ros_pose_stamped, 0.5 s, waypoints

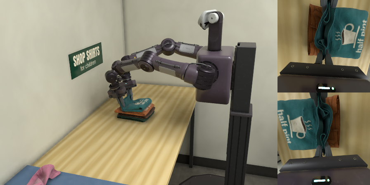R 604 -80 870, -24 17 -96, 97 0 -24, 8. L 605 50 872, -24 -17 -96, -97 1 24, 7. Base. Camera -96 1478 1539, 36 -87 -35, -93 -37 -4
right_pose: {position: {x: 0.6041, y: -0.0800, z: 0.8701}, orientation: {x: -0.705, y: -0.693, z: 0.026, w: 0.147}}
right_gripper: {position: 0.0075}
left_pose: {position: {x: 0.6051, y: 0.0497, z: 0.8720}, orientation: {x: 0.704, y: -0.695, z: -0.025, w: 0.147}}
left_gripper: {position: 0.0072}
base: {forward: 0.0000, left: 0.0000, turn_left: 0.000}

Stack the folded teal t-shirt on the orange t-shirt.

right_pose: {position: {x: 0.6058, y: -0.0798, z: 0.8746}, orientation: {x: -0.705, y: -0.696, z: 0.016, w: 0.136}}
right_gripper: {position: 0.0298}
left_pose: {position: {x: 0.6070, y: 0.0486, z: 0.8767}, orientation: {x: 0.703, y: -0.697, z: -0.014, w: 0.137}}
left_gripper: {position: 0.0297}
base: {forward: 0.0000, left: 0.0001, turn_left: 0.000}
